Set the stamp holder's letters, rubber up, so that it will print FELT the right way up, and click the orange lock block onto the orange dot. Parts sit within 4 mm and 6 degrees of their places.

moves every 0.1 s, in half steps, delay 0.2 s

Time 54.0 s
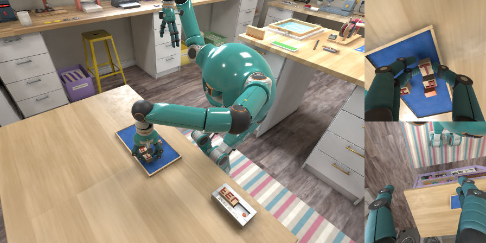C542 R484599512500600500552500415126t500425646i512574647m488574647e501563581 L470666375500600500404500474026t500522645i512474647m488484646e545609369

L506494497
L513494494
L517496490
L519502489
L517504492
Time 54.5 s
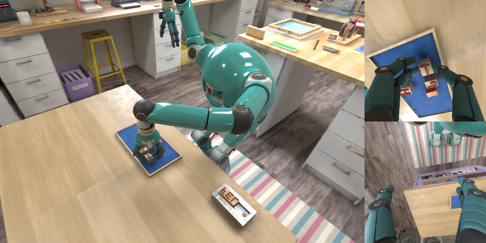C542 R484599512500600500552500415126t500425646i512574647m488574647e501563581 L471665374500600500404500474026t500521645i512474647m488484646e547609368

L509504495
L504504497
hold
hold
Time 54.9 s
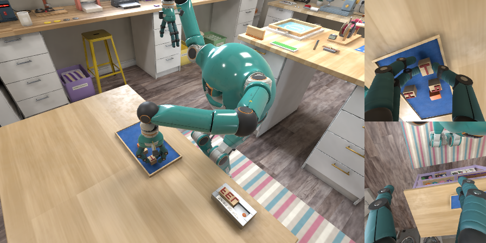C542 R484599512500600500552500415126t500425646i512574647m488574647e501563581 L475665372500600500404500473026t500521645i512474647m488484646e550609367

hold
Lt500499500m500500501
L500502500t500501500m500501500
L500500500t500502500i500498500m500499500
L500498500t500503500i500497500m500498499
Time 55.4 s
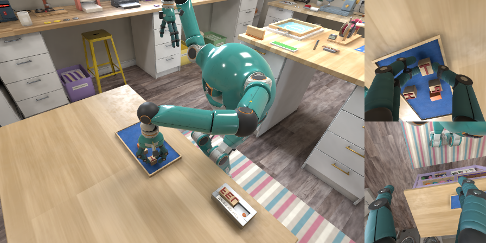C542 R484599512500600500552500415126t500425646i512574647m488574647e501563581 L475666372500600500404500473027t500522645i512474647m488483647e550609366

L500494500t500504500i500495500m500496499
L500488500500502500500i500497500m500495500
L500476500500512500500t500503500i500501500m500492500e499482504
L500466502500526500500t500502500i500503500
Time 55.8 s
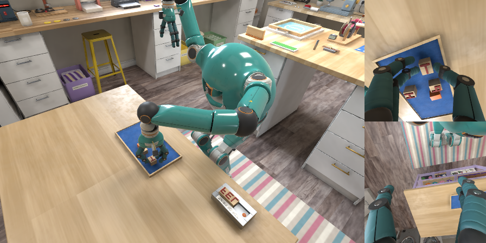C542 R484599512500600500552500415126t500425646i512574647m488574647e501563581 L475665372500600500404500474034t500526645i512470647m488480646e550609366

L501470504500548500500m500495500
L501478506498568500500
L501490508498580500500
L501498508500582500500
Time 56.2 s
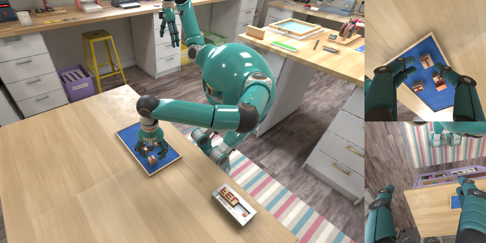C542 R484599512500600500552500415126t500425646i512574647m488574647e501563581 L475659373500600500400500501038t500528645i512472647m488473646e550606367

L501504506500570500500
L501506504500552500500
L501506504500530500500
L500506502500514500500
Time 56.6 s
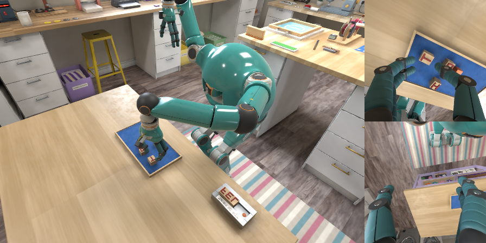C542 R484599512500600500552500415126t500425646i512574647m488574647e501563581 L475658374500600500415500553039t500528645i512472647m488473646e550607367

hold
L500502500
L500502500
hold
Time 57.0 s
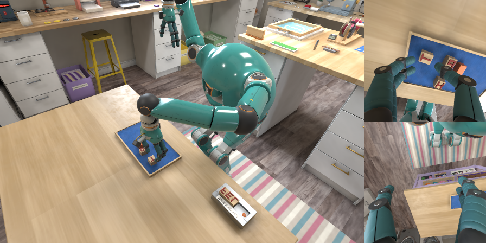C542 R484599512500600500552500415126t500425646i512574647m488574647e501563581 L475659375500600500421500562039t500528645i512472647m488473646e550608367

hold
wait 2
L500508498
L498516498500502500500
L498524500
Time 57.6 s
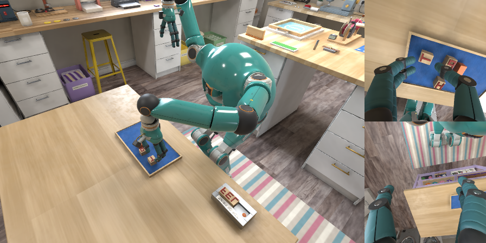C542 R484599512500600500552500415126t500425646i512574647m488574647e501563581 L475660375500600500421500561039t500528645i512472647m488473646e550608367

L500524500
L500520500
L500512500
hold
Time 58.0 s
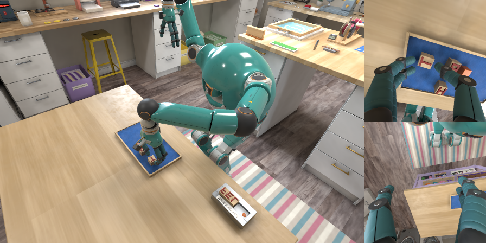C542 R484599512500600500552500415126t500425646i512574647m488574647e501563581 L475665375500600500422500562039t500528645i512472647m488473646e550610367

L500502500
L500500500
hold
Lt500494500i500510500
hold
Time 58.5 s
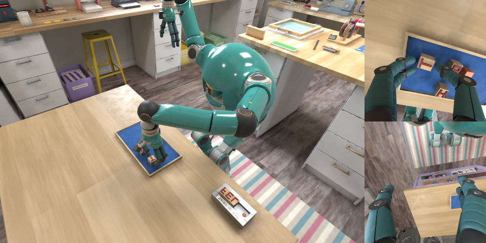C542 R484599512500600500552500415126t500425646i512574647m488574647e501563581 L475666375500600500422500562039t500528645i512472647m488473646e550610366

hold
hold
Lt500498500i500505499
Lt500497500i500506498
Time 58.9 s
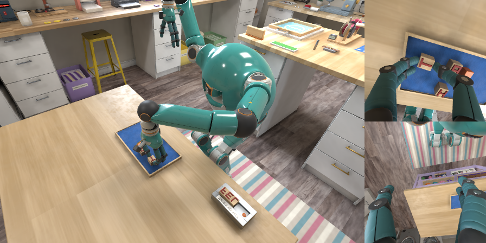C542 R484599512500600500552500415126t500425646i512574647m488574647e501563581 L475666375500600500422500562030t500523645i512480647m488473646e550610366

Lt500496500i500508498
Lt500495499i500508497
Lt500494499i500509497
Lt500494498i500509497
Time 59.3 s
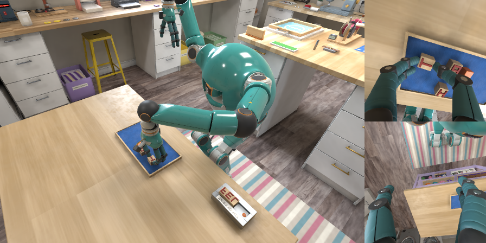C542 R484599512500600500552500415126t500425646i512574647m488574647e501563581 L475666375500600500422500562029t500523646i512481647m488473646e550610366

hold
hold
L500494500
L502482500
